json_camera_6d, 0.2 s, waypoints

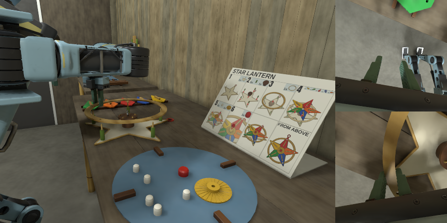R -318 -38 927, -1 95 30, 92 13 -37, 22. L -573 -147 1027, -3 96 29, 57 26 -78, 40. Base. Camera 338, 3 -95 -30
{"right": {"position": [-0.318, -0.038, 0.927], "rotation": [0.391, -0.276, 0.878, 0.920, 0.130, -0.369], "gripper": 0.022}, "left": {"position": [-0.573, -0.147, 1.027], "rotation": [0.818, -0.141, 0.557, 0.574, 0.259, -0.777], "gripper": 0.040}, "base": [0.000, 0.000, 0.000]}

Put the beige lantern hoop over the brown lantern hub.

{"right": {"position": [-0.317, -0.033, 0.928], "rotation": [0.383, -0.273, 0.882, 0.924, 0.127, -0.362], "gripper": 0.000}, "left": {"position": [-0.573, -0.147, 1.027], "rotation": [0.818, -0.141, 0.557, 0.574, 0.259, -0.777], "gripper": 0.040}, "base": [0.000, 0.000, 0.000]}
